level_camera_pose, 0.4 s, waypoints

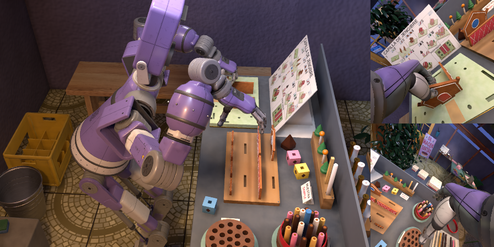R 134 887 989, 0 100 0, 99 0 -10, 96, tips 15 -12 123, 21 106 124, 4 106 125, -13 107 122. L 156 1240 1666, 4 100 8, -99 3 13, 3, tips 15 -36 124, 24 -54 126, 6 -54 125, -10 -42 56. Base. Camera 2171, -2 66 75, 100 3 0
R534722497500600500599500490096t500500500i500500500m500500500r500500500 L539810667504600508401503513003t500500500i500500500m500500500r500500500 B500500500

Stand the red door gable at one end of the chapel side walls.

L539811668503600502401503512000t501489496i499506498m500506497r500501500
